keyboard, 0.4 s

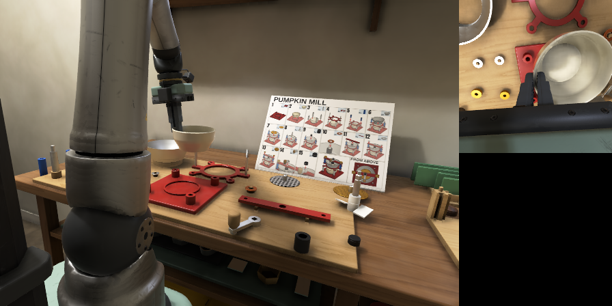R -147 134 748, 13 99 -5, 91 -14 -39, 5. Base. Camera 1117, 1 26 97, 100 -5 0

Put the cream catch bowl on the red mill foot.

> a14 f47 s49 x5
